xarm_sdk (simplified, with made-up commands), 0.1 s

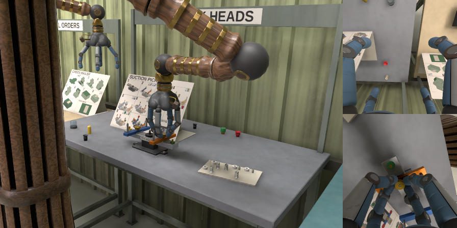R 418 -155 92, 0 0 -100, -32 95 0, 22, tips 0 -20 179, 20 4 178, 6 22 179, -15 -16 175. L 589 462 300, 0 0 -100, -73 68 0, 175, tips 0 97 179, 97 0 179, 0 -97 179, -97 0 179. Base. Camera -524 -940 507, 76 60 -26, 63 -78 3
right.set_servo_cartesian([417.6, -155.3, 92.2, -179.8, 0.0, -161.5])
right.set_gripper_position(98)
right.move_thumb(0.0, -20.4, 178.8)
right.move_index(20.2, 3.9, 178.3)
right.move_middle(5.8, 21.7, 179.3)
right.move_ring(-14.7, -16.1, 174.6)
left.set_servo_cartesian([588.5, 462.4, 300.4, 179.9, -0.2, -132.9])
left.set_gripper_position(761)
left.move_thumb(0.0, 97.4, 179.1)
left.move_index(97.4, 0.0, 179.3)
left.move_middle(0.1, -97.2, 179.3)
left.move_ring(-96.7, 0.0, 179.1)
base.move(0.0, 0.0, 0.0)

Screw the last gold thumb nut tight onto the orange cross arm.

right.set_servo_cartesian([418.7, -154.0, 92.3, -179.9, 0.2, -161.4])
right.set_gripper_position(110)
right.move_thumb(0.0, -20.9, 177.7)
right.move_index(21.2, 4.9, 177.3)
right.move_middle(3.8, 24.7, 179.3)
right.move_ring(-15.8, -15.1, 173.6)
left.set_servo_cartesian([616.5, 452.9, 275.1, 180.0, 0.1, -132.9])
left.set_gripper_position(700)
left.move_thumb(0.0, 92.4, 179.1)
left.move_index(86.4, 0.0, 179.3)
left.move_middle(0.0, -86.1, 179.3)
left.move_ring(-85.7, 0.0, 179.1)
base.move(0.0, -0.2, 0.0)
